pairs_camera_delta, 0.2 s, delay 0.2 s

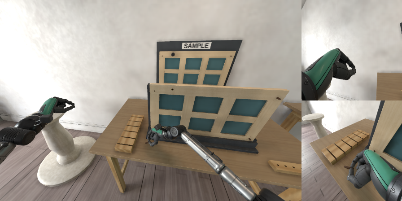R -13 255 606, -52 82 22, -30 -42 85, 0, tips 18 36 106, 19 53 108, 7 44 67, -10 42 59, -22 40 54. L -416 25 530, 25 5 97, 37 92 -14, 0, tips 15 -39 124, 17 -51 125, 7 -44 68, -10 -41 61, -21 -40 55. Base. Head 10 24. Camera 1343, -2 -87 -50

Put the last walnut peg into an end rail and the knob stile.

R: position x=+3 y=-61 z=-20 rotation rx=-14.6 ry=+11.2 rz=+20.0 thumb thumb_x=+0 thumb_y=+2 thumb_z=-1 index index_x=+0 index_y=-2 index_z=-1 middle middle_x=+0 middle_y=+0 middle_z=+0 ring ring_x=+0 ring_y=+0 ring_z=-1 little little_x=+0 little_y=+0 little_z=+0 | L: position x=+0 y=+0 z=+0 thumb thumb_x=+0 thumb_y=-3 thumb_z=-1 index index_x=+1 index_y=+2 index_z=-1 middle middle_x=+0 middle_y=+0 middle_z=+0 ring ring_x=+0 ring_y=+0 ring_z=+0 little little_x=+0 little_y=+0 little_z=+0 | head pan=-0.1 tilt=+0.1
